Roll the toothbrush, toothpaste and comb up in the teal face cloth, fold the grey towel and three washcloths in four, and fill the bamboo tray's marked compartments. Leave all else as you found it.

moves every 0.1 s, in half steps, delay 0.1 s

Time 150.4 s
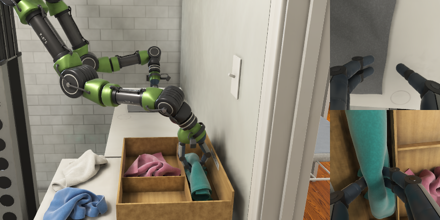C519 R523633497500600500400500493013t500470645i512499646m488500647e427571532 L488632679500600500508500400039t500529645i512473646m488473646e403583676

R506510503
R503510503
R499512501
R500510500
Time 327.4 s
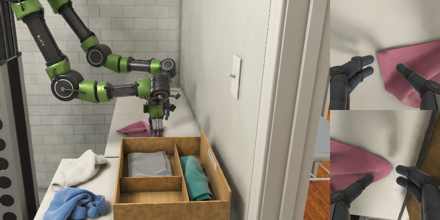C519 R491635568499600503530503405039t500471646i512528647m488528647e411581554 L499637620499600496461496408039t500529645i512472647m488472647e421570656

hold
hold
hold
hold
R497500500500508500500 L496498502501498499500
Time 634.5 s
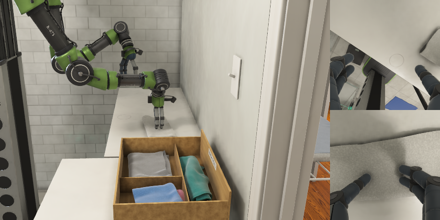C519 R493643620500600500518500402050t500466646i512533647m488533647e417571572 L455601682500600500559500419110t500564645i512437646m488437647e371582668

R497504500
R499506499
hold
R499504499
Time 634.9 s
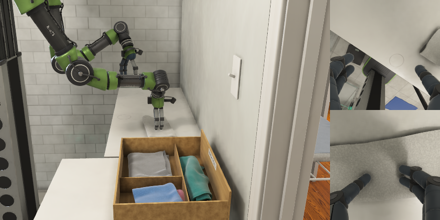C519 R493644620500600500518500402050t500466646i512533647m488533647e417571572 L455601682500600500559500419110t500564645i512437646m488437647e371582668

R499504499
R499506499
R499506499t500500499
R499506499
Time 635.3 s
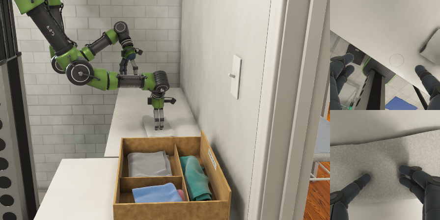C519 R493644620500600500518500402050t500466646i512533646m488533647e417571572 L455601682500600500559500419110t500564645i512437646m488437647e371582668

R499498499
Ri500501500
hold
hold
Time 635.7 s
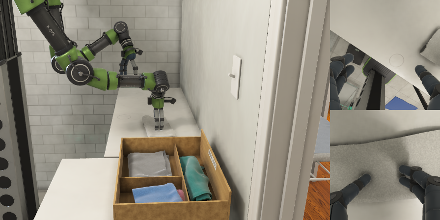C519 R493644620500600500518500402050t500466645i512533646m488533647e417571572 L455601682500600500559500419110t500564645i512437646m488437647e371582668

hold
Rt500500501i500501501
hold
R499502499
R499504499
R499506499
hold
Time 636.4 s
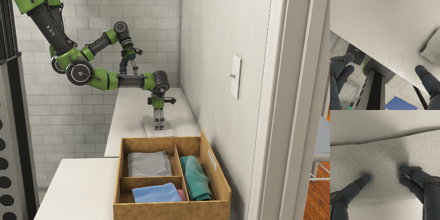C519 R493644620500600500518500402050t500466646i512533647m488533647e417571572 L455601682500600500559500419110t500564645i512437646m488437647e371582668

Ri500501500
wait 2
Rt500505500i500495500m500495500
hold
Rt500506500i500495500
Rt500506500i500495500m500495500
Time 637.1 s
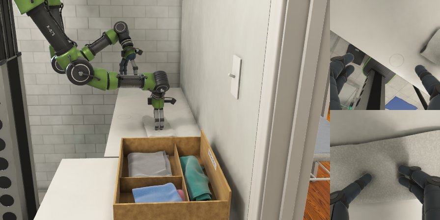C519 R493645620500600500518500402045t500469646i512531647m488531647e417571572 L455601682500600500559500419110t500564645i512437646m488437647e372582668

Rt500506500i500495500m500495500
Rt500506500i500495500m500495500
R496506499t500506500i500495500m500495500
Rt500506500i500495500m500495500
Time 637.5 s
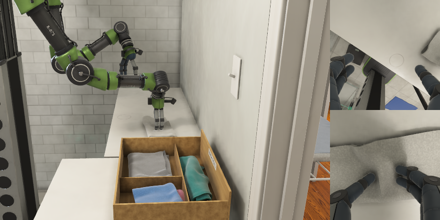C519 R493645620501600500518500402035t500474646i512526647m488527646e417571572 L455601682500600500559500419110t500564645i512437646m488437647e371582668

Rt500506500i500495500m500495500
Rt500506500i500495500m500495500
Rt500506500i500495500m500495500
Rt500506500i500495500m500495500
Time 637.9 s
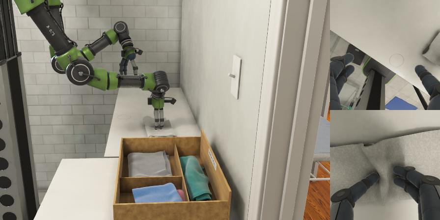C519 R493645620501600500518500402024t500480646i512522647m488522646e417571572 L455601682500600500559500419110t500564645i512437646m488437647e371582668

R497504497t500506499i500495500m500495500
Rt500506499i500495500m500495500
R497506497t500506500i500494500m500495500
Rt500505500i500494500m500495500
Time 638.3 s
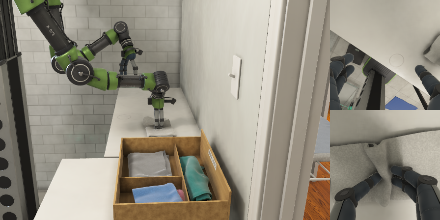C519 R493645620501600500518500402015t500486646i512518647m488518647e417571572 L455601682500600500559500419110t500564645i512437646m488437647e371582668

Rt500501500i500494500m500494500
Ri500493499
Ri500493499m500494499
R497504500i500493499m500493499
Ri500498499
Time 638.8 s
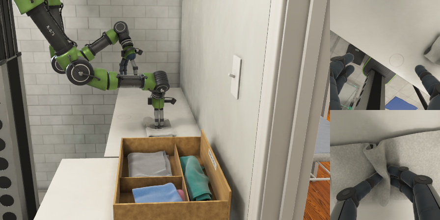C519 R493645620501600500518500402009t500487646i512513647m488514647e417571572 L455600682500600500559500419110t500564645i512437646m488437647e372582668

R497506500m500494499
Rt500502499i500497499m500498499
Rt500513494i500488496m500490496
R497504500t500524487i500480491m500481491
Rt500532480i500473486m500474486
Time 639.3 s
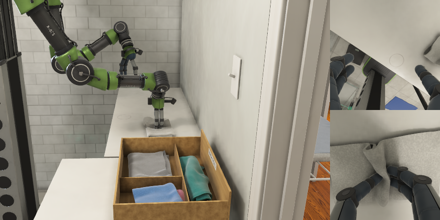C519 R493645620501600500518500402006t500488645i512511647m488511646e417571572 L455600682500600500559500419110t500564645i512437646m488437647e372582668

Rm500476488
R496504499t500529482
hold
hold
R496506499
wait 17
R496488499
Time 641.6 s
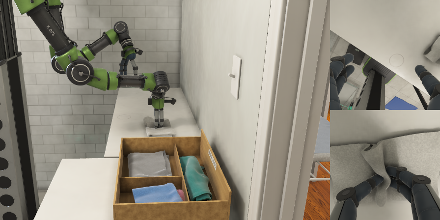C519 R493645620501600500518500402002t500490644i512509646m488509645e417571572 L455601682500600500559500419110t500564645i512437646m488437647e371582668

R496470499
R496448499
R499430499i500476488
R496418499
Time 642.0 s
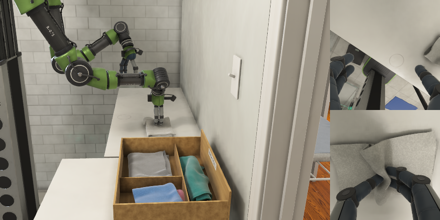C519 R493638620501600500518500402002t500490644i512509646m488508645e416572572 L455601682500600500559500419110t500564645i512437646m488437647e371582668

R497412497499502501500
R496410496499504501500
R496410496499506501500
R494414495501510501500
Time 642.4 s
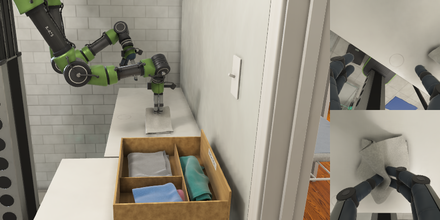C519 R493625620500600500517500401002t500490644i512509646m488508645e415572571 L455601682500600500559500419110t500564645i512437646m488437647e371582668

R493418493501512501500
R493428493500512500500
R494440495500512500500
R496462496
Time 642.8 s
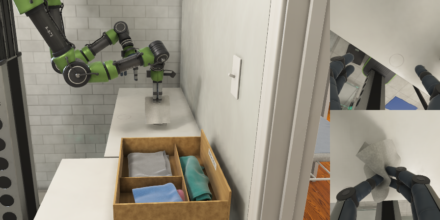C519 R492611619500600500510500401002t500490644i512509646m488508645e414572571 L455601682500600500559500419110t500564645i512437646m488437647e371582668

R497480497
hold
hold
hold
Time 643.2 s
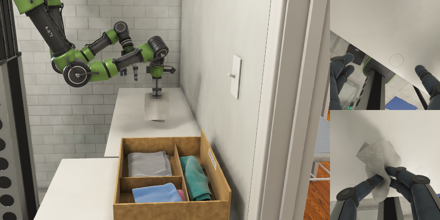C519 R492608619500600500508500400001t500490644i512508646m488508645e415572571 L455601682500600500559500419110t500564645i512437646m488437647e371582668

hold
hold
hold
hold
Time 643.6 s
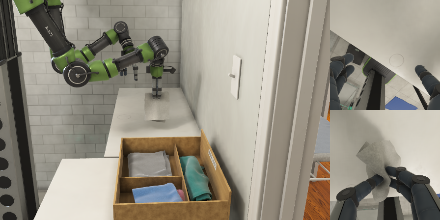C519 R492608619500600500508500400001t500490644i512508646m488508645e415572571 L455601682500600500559500419110t500564645i512437646m488437647e371582668

hold
hold
hold
hold
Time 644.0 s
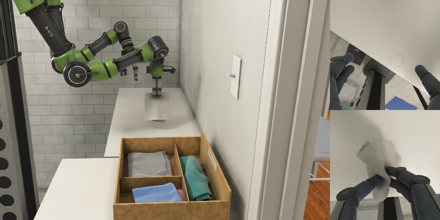C519 R492608619500600500508500400001t500490644i512508646m488508645e415572571 L455601682500600500559500419110t500564645i512437646m488437647e371582668

hold
hold
hold
hold
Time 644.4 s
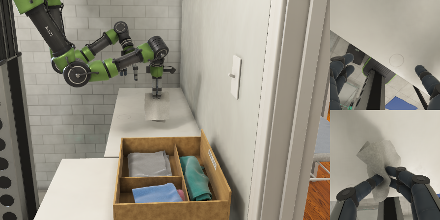C519 R492608619500600500508500400001t500490644i512508646m488508645e415572571 L455601682500600500559500419110t500564645i512437646m488437647e371582668

hold
hold
hold
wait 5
R489488485500510500500
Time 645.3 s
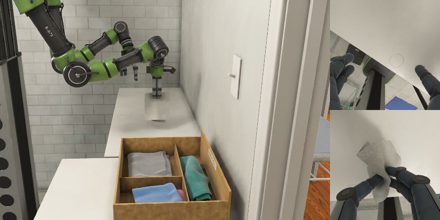C519 R492608619500600500508500400001t500490644i512508646m488508645e415572571 L455601682500600500559500419110t500564645i512437646m488437647e371582668

R480478471500518500500
R472470456500526500500
R469466451500528500500
R469464442500530500500
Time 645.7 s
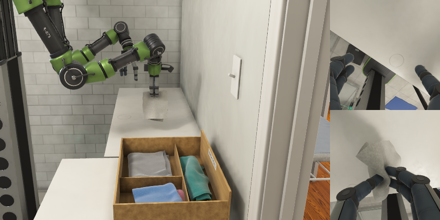C519 R489604614500600500497500400001t500490644i512508646m488508645e411574569 L455601682500600500559500419110t500564645i512437646m488437647e371582668

R469464436500532500500
R467466429499534501500
R466466421499534501500
R467468411499532501500
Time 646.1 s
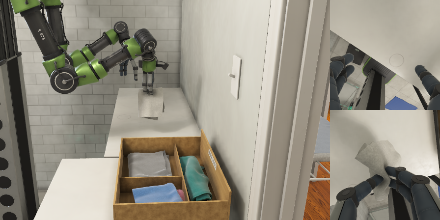C519 R484598603500600500478500402001t500490644i512508646m488507645e405577565 L455601682500600500559500419110t500564645i512437646m488437647e371582668

R468470404500530500500
R469472394500530500500
R470472387500530500500m500479489
R472476382499530501500
